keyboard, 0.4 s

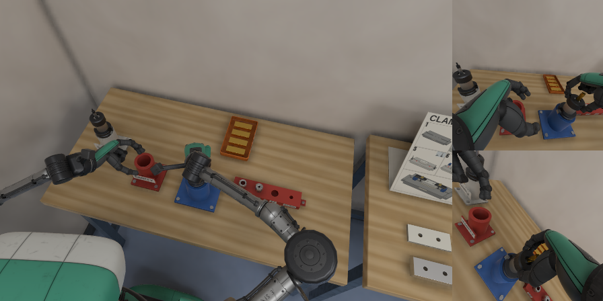R -93 850 463, -1 100 2, -11 -2 99, 41, tips 14 15 124, 24 70 126, 7 73 126, -10 41 57, -22 41 52. L -267 822 468, 71 70 -4, -5 0 -100, 62, tips 15 -9 124, 24 -85 125, 6 -85 125, -10 -40 66, -21 -40 60. Base. Camera 1046, 1 85 53, 100 -1 0

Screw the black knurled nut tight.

R> d1 f1 k1 e22 j1 x15 thumb 1 4 -2 index -1 -2 -1 middle 0 -2 -1 ring 0 1 -1 little 0 1 -1
